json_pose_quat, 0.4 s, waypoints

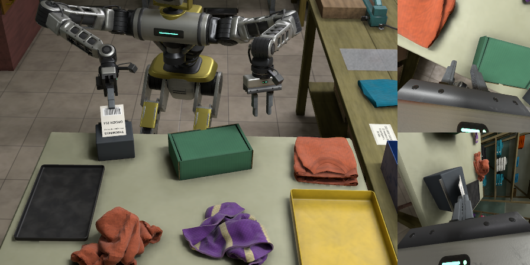R 544 -84 929, 83 32 -45, 42 17 89, 0. L 514 409 959, 15 7 -99, 44 -90 0, 34. Base. Camera 2009 523 1916, -80 -17 -57, -21 98 0
{"right": {"position": [0.544, -0.084, 0.929], "rotation": [0.295, 0.480, 0.704, 0.432], "gripper": 0.000}, "left": {"position": [0.514, 0.409, 0.959], "rotation": [0.018, -0.970, -0.227, -0.081], "gripper": 0.034}, "base": [0.000, 0.000, 0.000]}

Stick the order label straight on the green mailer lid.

{"right": {"position": [0.540, -0.034, 0.970], "rotation": [0.294, 0.471, 0.705, 0.441]}}
